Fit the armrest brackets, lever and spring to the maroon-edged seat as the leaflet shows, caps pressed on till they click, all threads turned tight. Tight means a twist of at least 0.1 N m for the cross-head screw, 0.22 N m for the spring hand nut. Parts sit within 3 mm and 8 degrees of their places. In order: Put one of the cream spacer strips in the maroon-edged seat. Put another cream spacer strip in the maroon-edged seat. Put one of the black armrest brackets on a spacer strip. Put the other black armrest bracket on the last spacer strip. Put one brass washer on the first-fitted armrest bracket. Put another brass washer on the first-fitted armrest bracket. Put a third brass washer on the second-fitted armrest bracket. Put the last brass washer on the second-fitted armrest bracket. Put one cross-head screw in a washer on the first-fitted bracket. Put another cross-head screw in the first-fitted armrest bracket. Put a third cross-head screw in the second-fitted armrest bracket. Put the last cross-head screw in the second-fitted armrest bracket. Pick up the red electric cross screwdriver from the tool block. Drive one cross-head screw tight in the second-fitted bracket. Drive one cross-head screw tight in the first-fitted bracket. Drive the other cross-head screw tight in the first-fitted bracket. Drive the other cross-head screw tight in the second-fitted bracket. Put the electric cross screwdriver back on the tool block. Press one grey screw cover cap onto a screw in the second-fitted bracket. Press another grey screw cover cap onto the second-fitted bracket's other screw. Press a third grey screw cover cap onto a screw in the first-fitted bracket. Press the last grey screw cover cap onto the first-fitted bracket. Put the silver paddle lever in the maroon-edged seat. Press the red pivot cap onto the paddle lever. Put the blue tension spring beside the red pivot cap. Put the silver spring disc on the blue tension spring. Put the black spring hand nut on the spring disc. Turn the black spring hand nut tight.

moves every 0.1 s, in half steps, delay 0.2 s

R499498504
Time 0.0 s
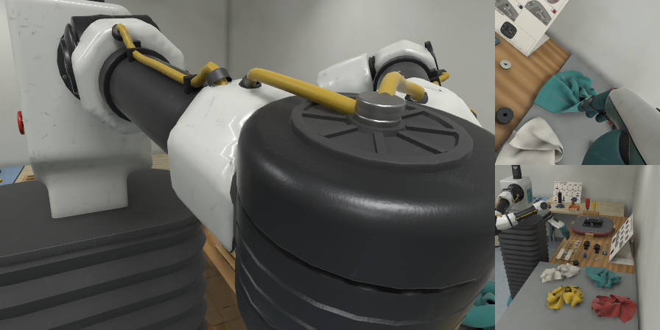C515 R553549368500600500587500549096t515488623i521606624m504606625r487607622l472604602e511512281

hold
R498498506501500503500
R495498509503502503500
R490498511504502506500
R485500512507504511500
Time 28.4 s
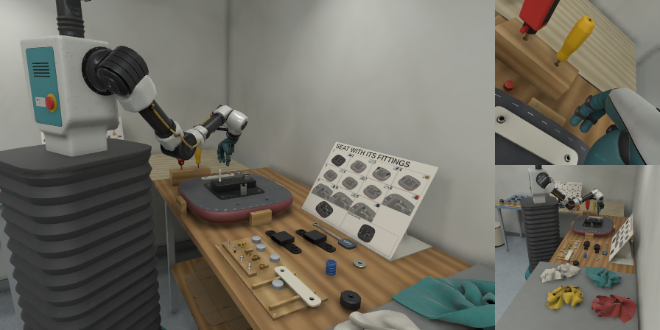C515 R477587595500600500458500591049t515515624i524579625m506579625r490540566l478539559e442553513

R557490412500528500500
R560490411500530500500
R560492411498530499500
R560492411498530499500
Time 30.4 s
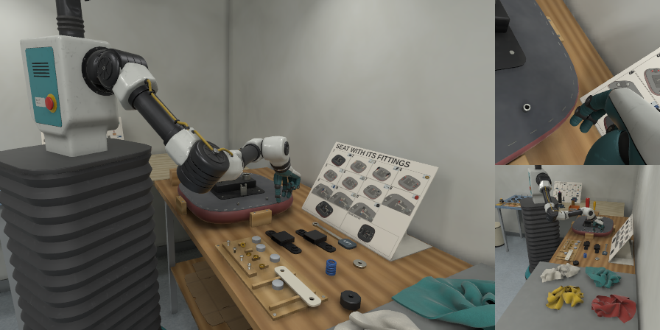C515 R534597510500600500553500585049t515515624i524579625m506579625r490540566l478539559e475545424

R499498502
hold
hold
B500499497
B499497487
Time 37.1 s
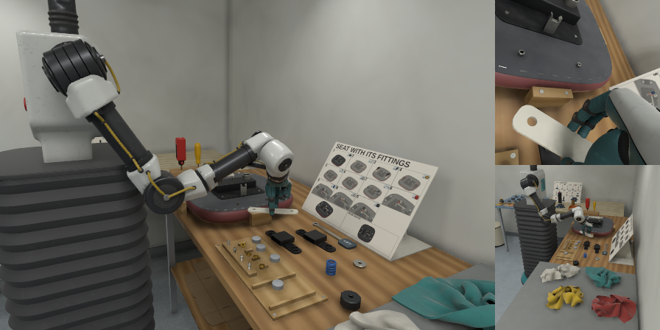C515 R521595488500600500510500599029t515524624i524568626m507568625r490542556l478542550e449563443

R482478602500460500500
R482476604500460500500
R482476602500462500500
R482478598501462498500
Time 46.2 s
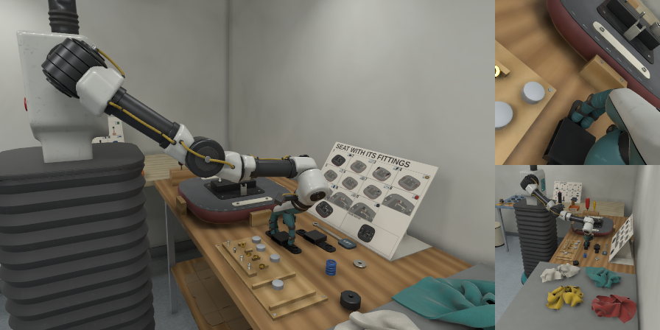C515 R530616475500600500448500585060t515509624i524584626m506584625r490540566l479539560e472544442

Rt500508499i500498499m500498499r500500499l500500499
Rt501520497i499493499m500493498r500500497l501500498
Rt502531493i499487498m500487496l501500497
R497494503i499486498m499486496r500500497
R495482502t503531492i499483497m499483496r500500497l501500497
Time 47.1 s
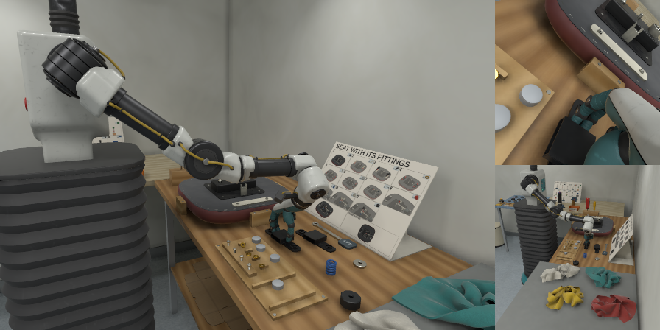C515 R530612475500600500448500585046t515517624i524578625m506578625r490540561l479539555e470547440

R492476469500534500500t502527494i499487498m500487497r500501498
R493484466500538500500t502525494l500501499
R494484468500540500500t502524495i499488498m499488497r499501498l500501499
R493484468500540500500t502523495
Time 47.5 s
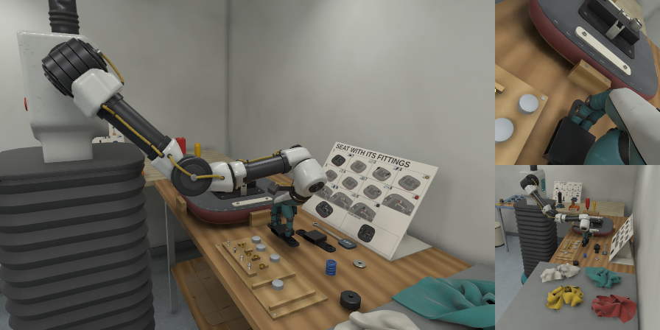C515 R529607469500600500467500594046t515517625i524578625m507578625r490541558l479540553e462556429

R493484468500538500500i499489498r500501499l500501499
R493484468500538500500t501522495m500489497r500502499l500501499
R493484468500538500500
R493484468500538500500t501523495m500488497
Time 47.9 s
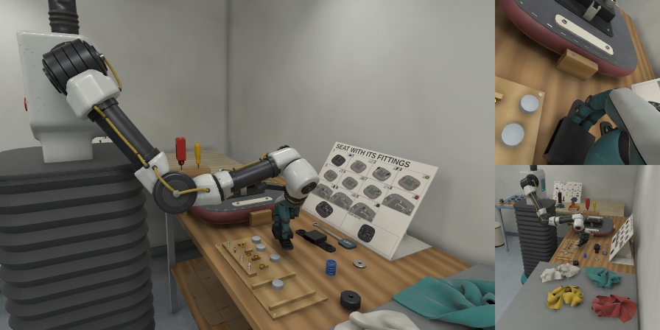C515 R528605462500600500494500600047t515517624i524578625m506578625r490542557l478541551e455562419

R493484468500538500500t502524495i499488499
R493484466501540498500t502525494i498487498m499487496
R491486465501540498500
R491486467500538500500
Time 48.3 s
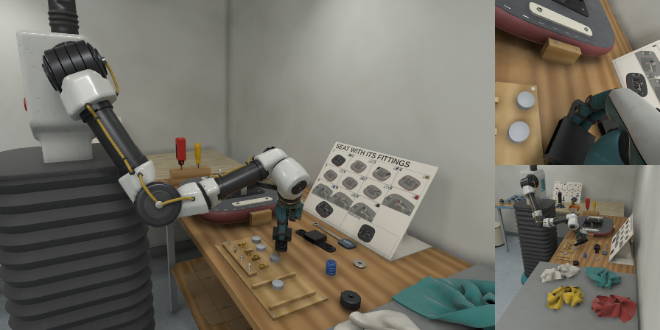C515 R527602455500600500521500598047t515516624i524578625m507578625r490543556l478542551e448565408

R493484468498538499500m500488497
R494484468498538499500
R493484468500538500500
R493484468500538500500
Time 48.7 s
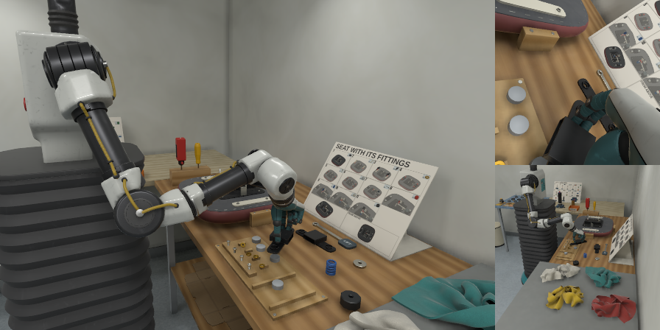C515 R526600448500600500547500588046t515516624i523578625m506578625r490543556l478542551e442566400

R493484468500538500500
R493484468500538500500
R493484466500540500500
R495484466500540500500
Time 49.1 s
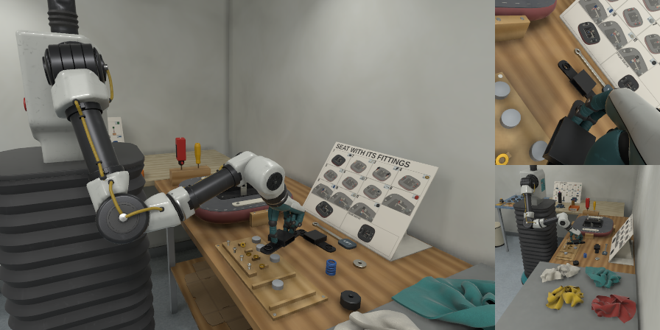C515 R525598441500600500569500572046t515516624i523578625m506578625r490543556l478542551e436566393

R494484468498538499500
R493484468498538499500
R493486468498540499500
R493486468500540500500
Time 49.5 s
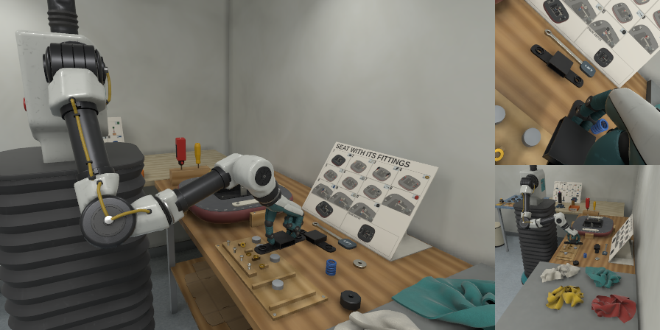C515 R524596434500600500587500550046t515516624i523578625m506578625r490543556l478542551e432565388

R494484468500538500500
R494484468500536500500
R494486470498536499500
R495488479498528499500t501525495i500488498
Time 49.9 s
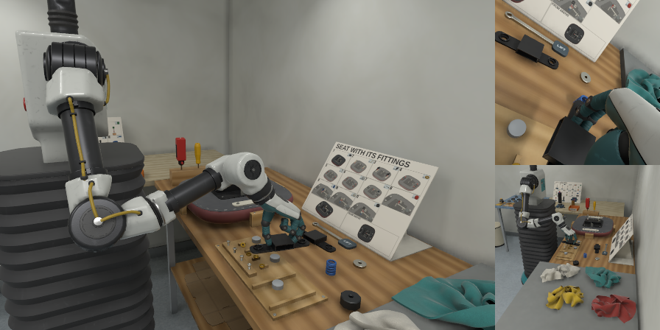C515 R523593427500600500597500524046t515516624i523578625m506578625r490543556l478542551e429565385

R496490488500518500500
R498494495500508500500
hold
Rt501524495
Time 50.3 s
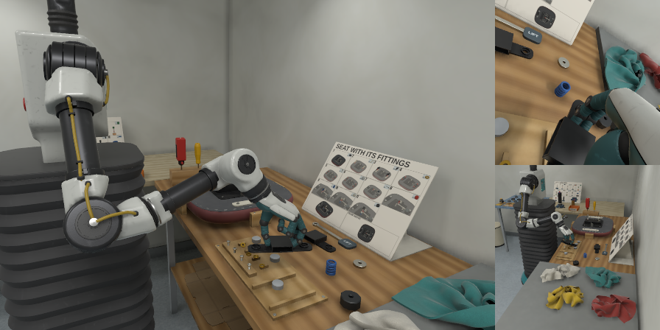C515 R522592423500600500600500507047t515516624i524578625m507578625r490543556l478542551e428565385

hold
hold
hold
hold
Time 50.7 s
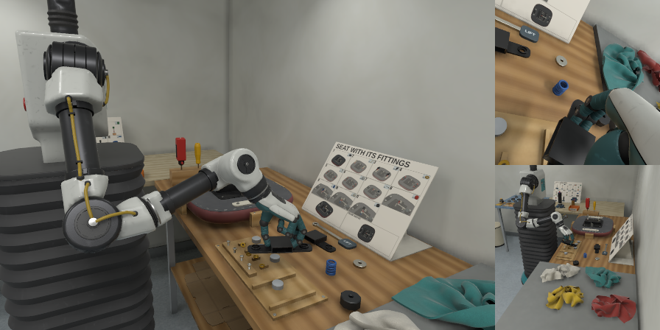C515 R522592423500600500600500507047t515516624i524577625m507578625r490543556l478542551e428565385

R501496504
hold
hold
hold
Rt502523495i499489498m499489497 B500503504
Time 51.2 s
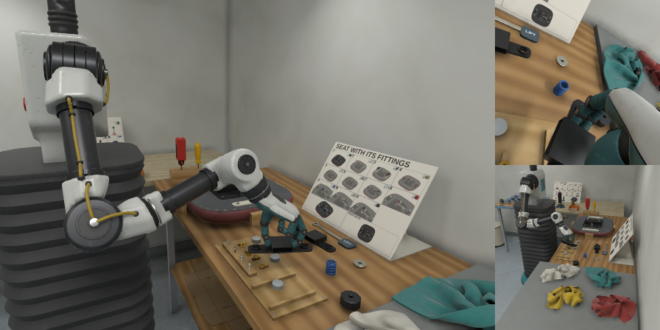C515 R522592423500600500600500507047t514516624i524577625m507578625r490543556l478542551e428565386

B502510515
B504520531
Rt503524495m500488497 B505530546
B505539558
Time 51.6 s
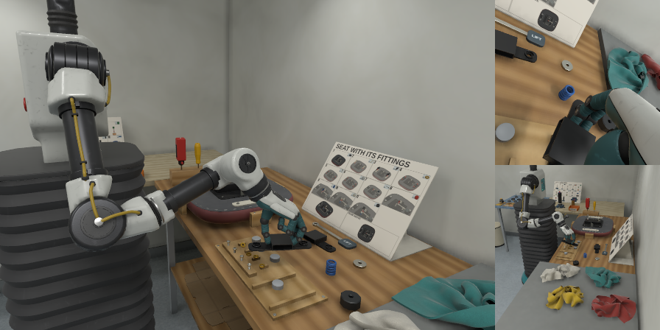C515 R523593433500600501599500512047t515516624i524578625m506578625r490543556l478542551e431565392

B506544565
B506546568
B506544566
B505539560
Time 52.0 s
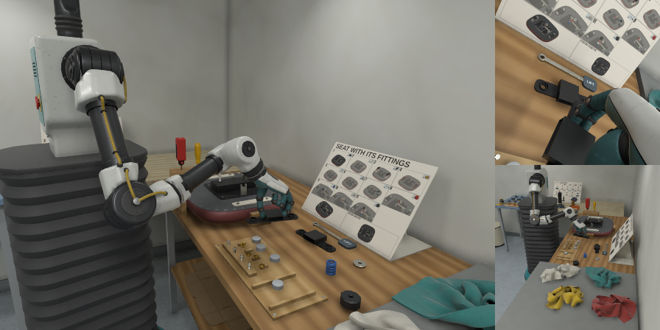C515 R519592478500600500595500530047t516516625i524578625m507578625r490543556l478542551e436565420

B504533551
B503524537
B502514521
hold
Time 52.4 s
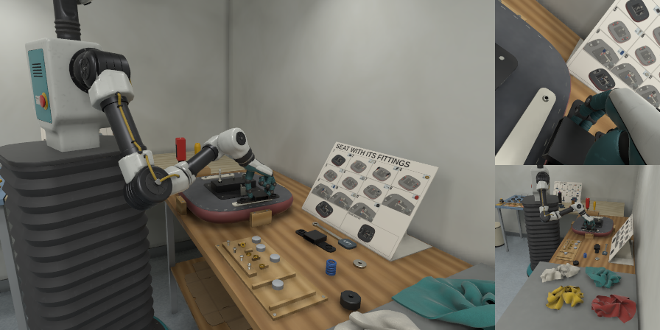C515 R510592512500600500590500544047t516516625i524578625m507578625r490543556l478542551e438565440

hold
hold
hold
hold
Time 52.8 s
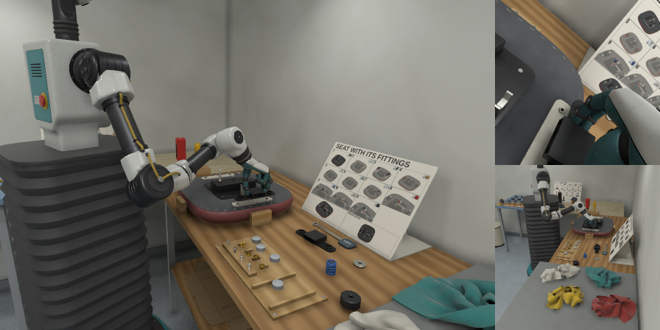C515 R509593514500600500589500546047t516516625i524578625m507578625r490543556l478542551e438565442

hold
hold
hold
Rt501525494i498488498
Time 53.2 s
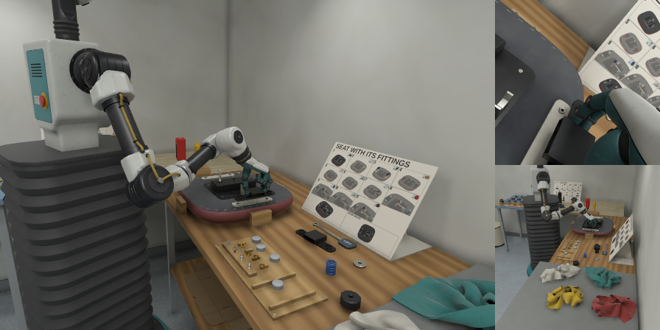C515 R509592514500600500589500546047t516516625i524578625m507578625r490543556l478542551e437565443

hold
hold
R491502514
R487512523
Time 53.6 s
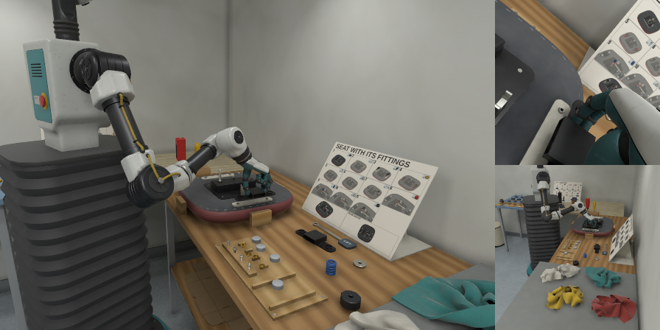C515 R509592514500600500589500546046t516516624i523578625m507578625r490543556l478542551e437565443

R486518527
R490520522500500500500
R493514512
R499506504
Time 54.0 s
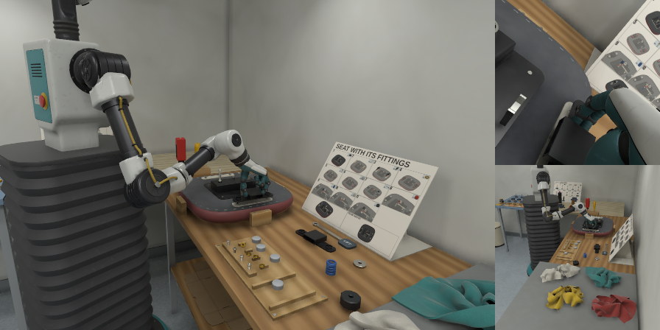C515 R507597519500600500589500546046t515516624i523578625m507578625r490543556l478542551e432569450

R503502499500500500500
R503500499
R500500500
R497500501
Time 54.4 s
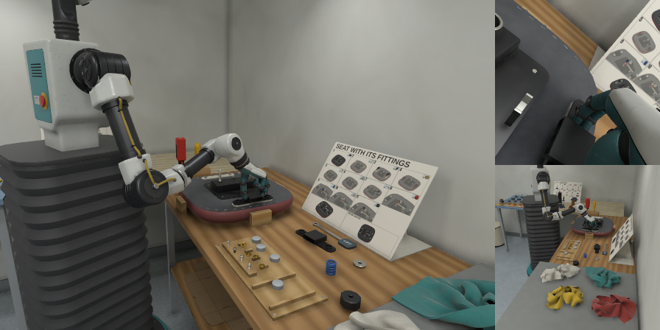C515 R507598519500600500589500546046t515516624i523578625m507578625r490543556l478542551e432570451

hold
hold
hold
R497498501t500519497i500491499m499491498
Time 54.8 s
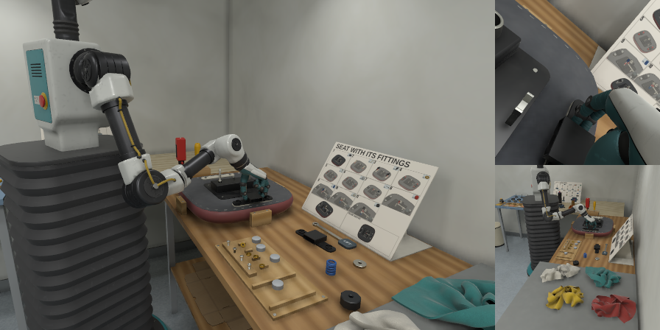C515 R507599519500600500589500546046t515516624i523578625m507578625r490543556l478542551e431570451

Rt500507499i500497499m500497499
Rt500499500i500501500m500501500
Rt500497500i500503500m500503500
Rt500495500i500505500m500505500
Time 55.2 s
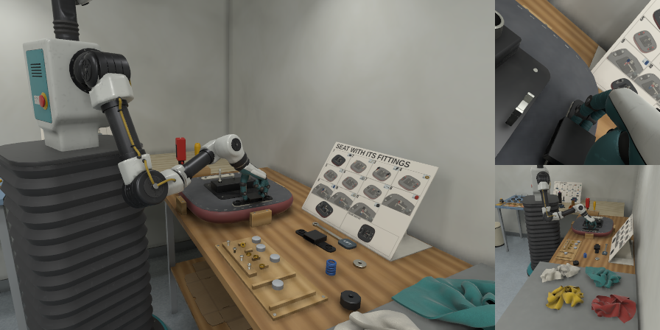C515 R507599519500600500589500546049t515515624i524579625m507579625r490543556l478542551e431570451

Rt500491500i500508500m500508500r500498504l500499504
Rt500494500i500505500m500505500r500499504l500499503
Rt500497500i500502500r500498507l501498506
R498494499l500499503
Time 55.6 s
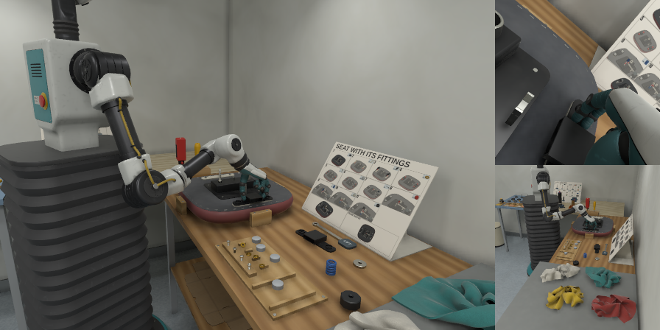C515 R507599519500600500589500546064t515507624i524586625m507586625r490541559l478541554e431570451

R500480500t500501500r500499505l500500503
R503466497r500500502l500500502
R527462478500498500500r500500502
R553468453
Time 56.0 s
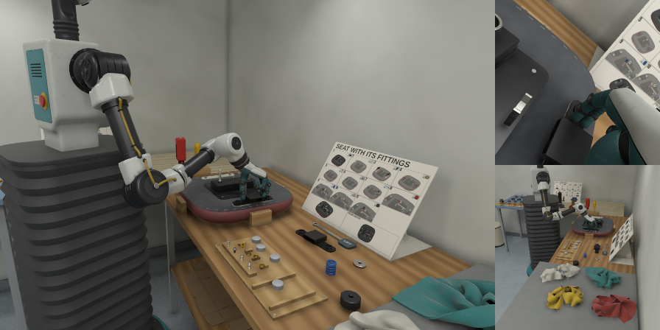C515 R507596519500600500589500546064t515507624i524586625m507586625r490540565l478540558e433569450

R575482433500496500500l501500501
R581498427500496500500
R585508424500496500500
R583508428500496500500
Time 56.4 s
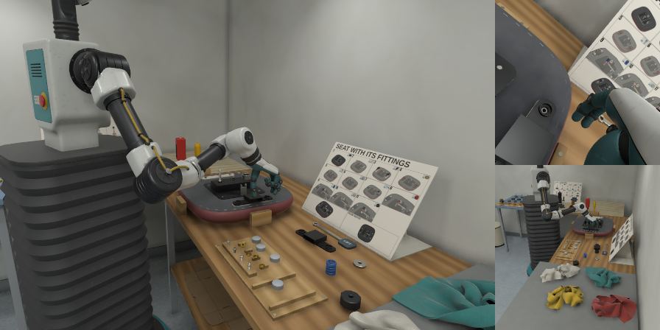C515 R521593506500600500588500548064t515508624i524586625m506586625r490540566l479539559e448554433

R584506426501496498500
R584508426501496498500
R587508425501496498500
R584508426500494500500
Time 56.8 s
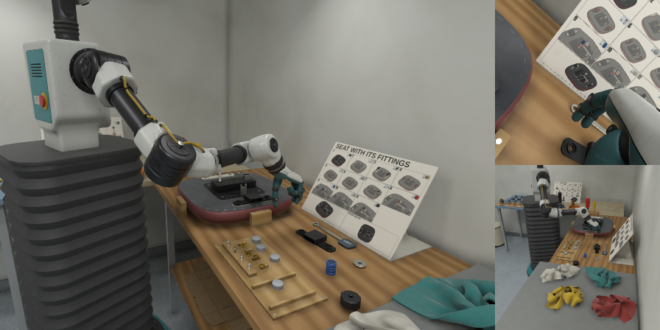C515 R539595491500600500586500550064t515508624i524586625m506586625r490540566l479539559e457540425

R581506429
R578506432499496497500
R559506449
R536502466
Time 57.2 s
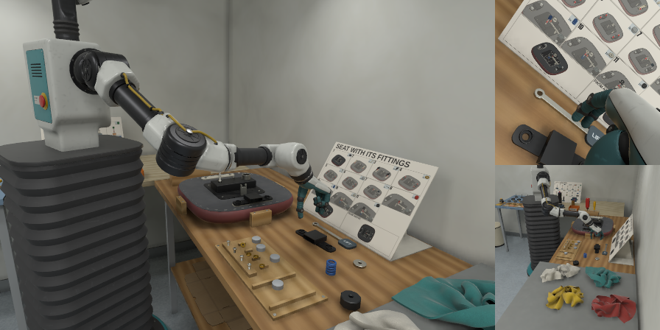C515 R556597476500600500585500553064t515508624i524586625m506586625r490540566l479540559e463536429

R514500484500498500500
hold
R497496501
hold
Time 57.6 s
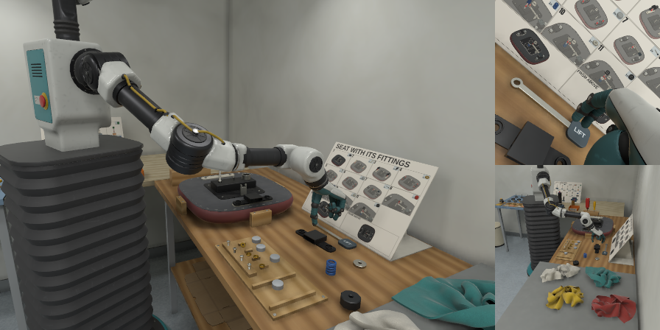C515 R561598471500600501584500555064t515508624i524586625m506586625r490540566l479540559e465537433

hold
hold
R493508508
R488524517
R480544527
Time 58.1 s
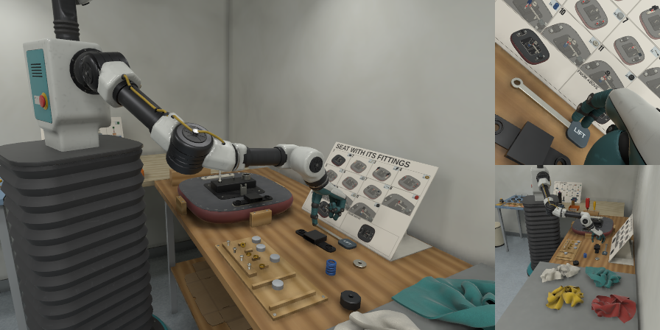C515 R561599472500600500584500555064t515508624i524586625m506586625r490540566l479540559e465537433

R476554532498498499500
R477556528
R486546516
R494534506
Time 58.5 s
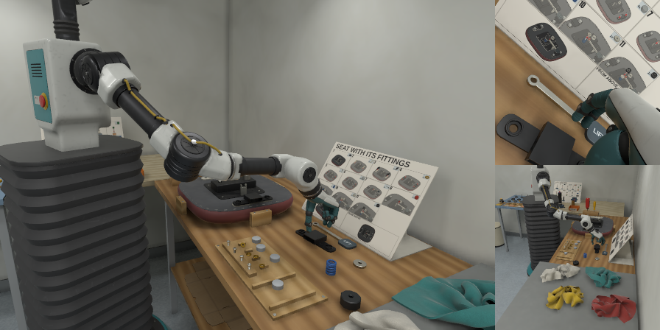C515 R557610477500600500583500555064t515508624i524586625m506586625r490540566l479540559e462545439

R497524501
R497514501
hold
hold
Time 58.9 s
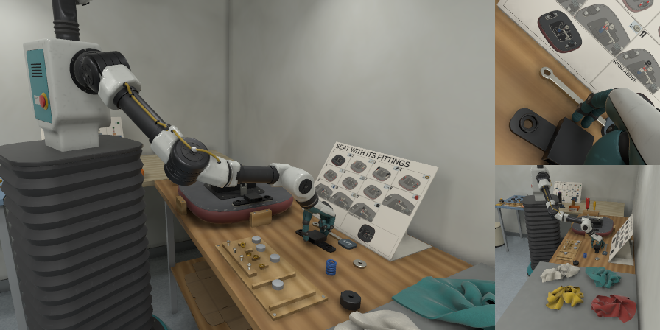C515 R557616478500600500583500555064t515508624i524586625m506586625r490540566l479540559e462548443

hold
hold
hold
R496494501
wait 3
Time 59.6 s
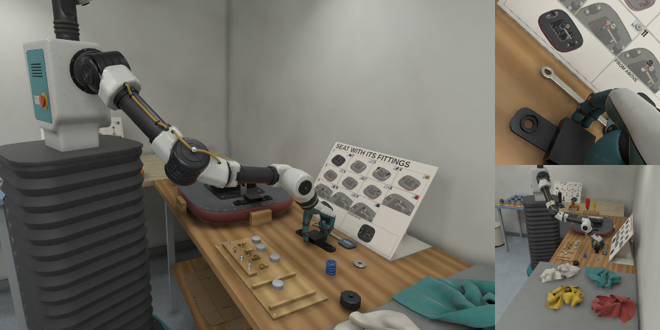C515 R557616478500600500583500555064t515508624i524586625m506586625r490540566l479540559e461548443

Rt500512500i500488500m500488500
hold
Rt500501500i500497500m500496500
Rt500507499i499499500m500500499r500500499
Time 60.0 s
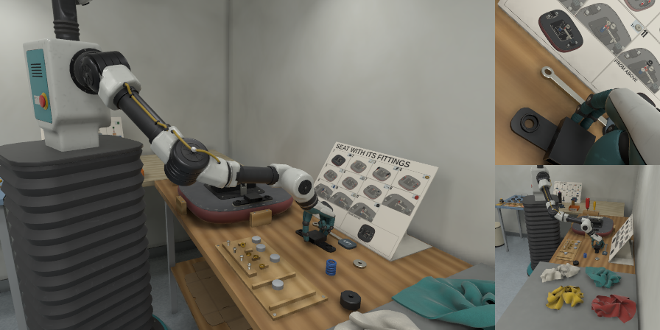C515 R556616478500600500583500555048t515515625i524578625m507578626r490540566l479540559e461548443

Rt501520497i499493499m500494498r500500497l500500498
Rt502531493i499486498m499487496
R497486501t502527493i499485497r500500497l501500497
R497470501t502528492i498481496m499483495r500500497
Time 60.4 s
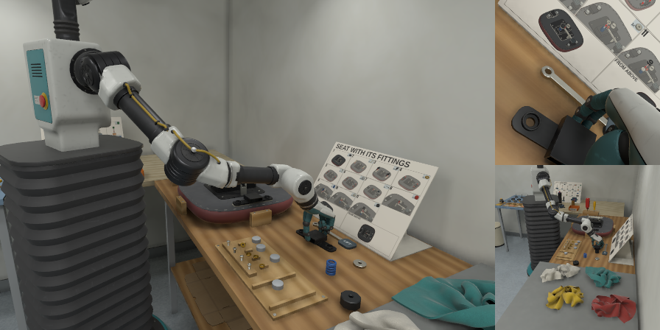C515 R556616478500600500583500555044t515519624i524578625m506578625r490540564l479540558e461548443

R490454511501496498500t502526493r500500497l501500498
R475440534500488500500i499483497m500484496r500500497l500500498
R457434559500480500500t503525494i499485498m500486497r500500497l500500498
R448434579500474500500t502524495i499487498m500487497l500500498
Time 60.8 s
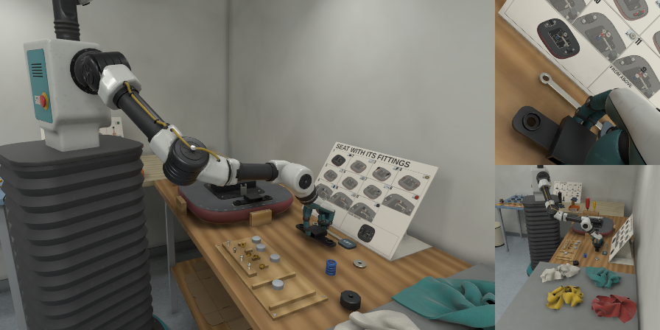C515 R555609481500600500581500558043t515518624i523576625m506576625r490540561l479540555e461546438

R441442587500472500500t502522495i499488498m499488497r500501498l500501498
R440444591500470500500t502520496i499489498m499489497l500501498
R439448593500470500500t502518496i499490498m500490497r500501498
R438452595502468501500t502517497r499501499l500501499
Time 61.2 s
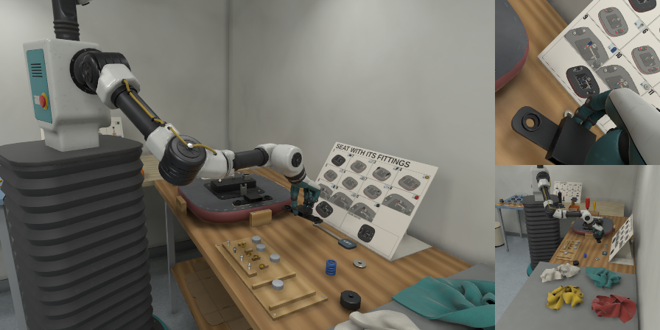C515 R544598497501600499569500572043t515518624i523576625m506576625r490540558l479541552e460545436

R438456597501468503500m500491498r499501499
R436460596499468502500t501519497m499490498r500501499
R438462597500470500500t501521496i499489499r500502499
R438462595500470500500
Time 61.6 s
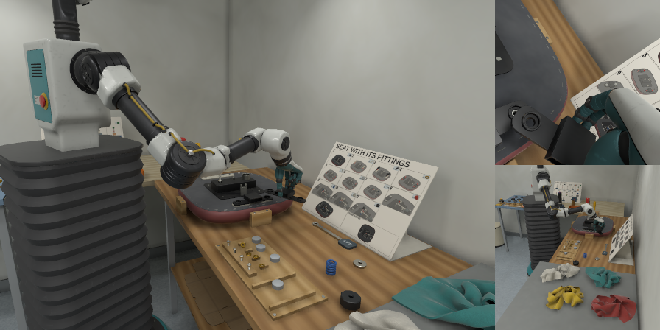C515 R532590517500600500551500586044t515517624i523576625m506576625r490542556l478541551e459551445

R436464596500468500500m500490497
R435470598500466500500t502520496
R434478600502468501500
R434478600502468501500
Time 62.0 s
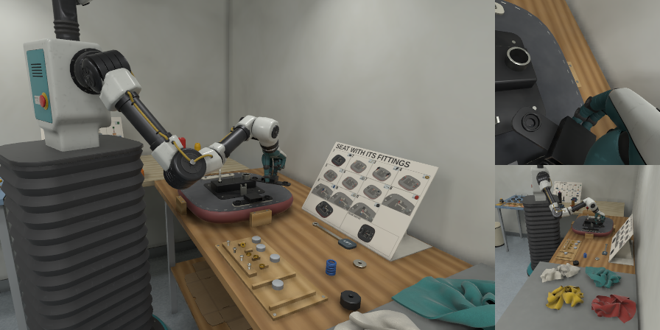C515 R519584536501600499531500595044t515517624i523576626m506576625r490543556l478542551e456558463

R433482597500468500500t501519496i500490498m500491497
R433486597500468500500
R432492599500468500500t501518497
R432492599500466500500t502519497
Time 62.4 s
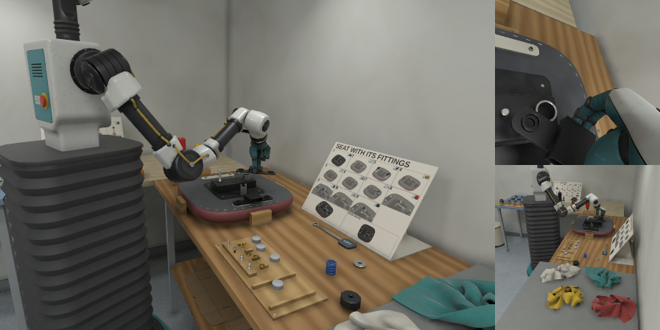C515 R507582557500600500509500600044t515517624i524576625m507576625r490543556l478542551e450561486

R432496599500466500500t502520496
R435500598500468500500
R432506599500468500500
R435506598502468501500
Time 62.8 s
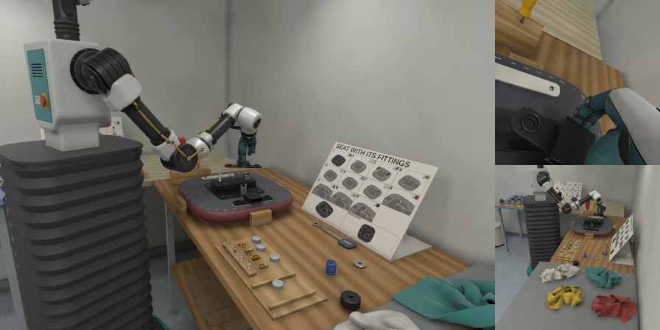C515 R494582577500600499485501599044t515517624i524576625m507576625r490543556l478542551e442558506

R435506598502468501500
R436506594501470498500
R443504582501474498500
R458502557501482498500
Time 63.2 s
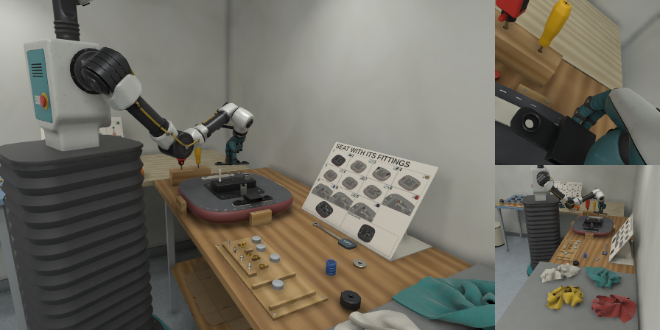C515 R481585597500600500463500593044t515517624i524576625m507576625r490543556l478542551e437549522

R476498532502488501500
Rt503521496i498489498m499490497
hold
hold
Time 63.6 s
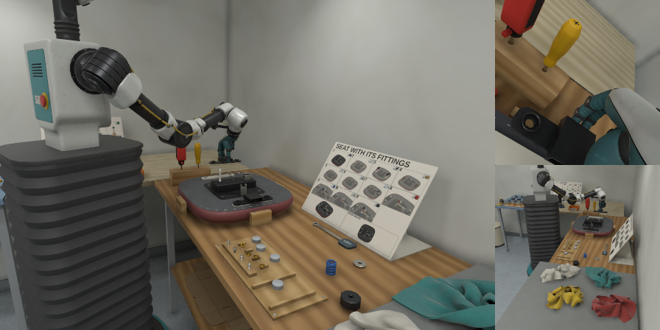C515 R475586606500600500454500589044t515517624i524576625m507576625r490543556l478542551e436543528

hold
R492500493
R486508484501500498500
R477522468
